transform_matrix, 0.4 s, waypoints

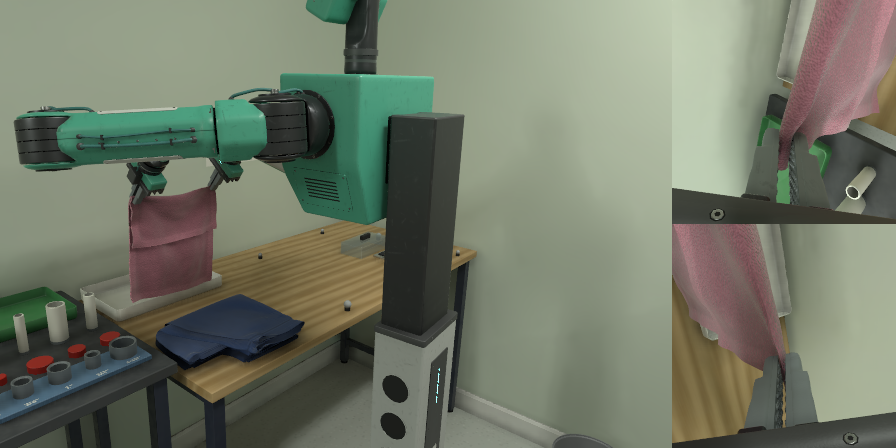R 635 -71 373, 64 -2 -77, 77 -3 64, 4. L 644 192 377, 64 -3 -77, -77 2 -64, 9. Base. Camera -574 985 702, 55 -79 -27, -81 -58 3
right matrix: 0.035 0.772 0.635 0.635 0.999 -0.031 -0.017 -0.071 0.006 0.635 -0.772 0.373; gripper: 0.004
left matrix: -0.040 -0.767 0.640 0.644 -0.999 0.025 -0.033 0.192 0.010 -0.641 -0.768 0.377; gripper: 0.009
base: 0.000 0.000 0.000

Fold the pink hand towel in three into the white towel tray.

right matrix: 0.034 0.769 0.638 0.634 0.999 -0.031 -0.016 -0.074 0.007 0.638 -0.770 0.373; gripper: 0.002
left matrix: -0.039 -0.767 0.640 0.643 -0.999 0.025 -0.032 0.189 0.008 -0.641 -0.767 0.378; gripper: 0.005
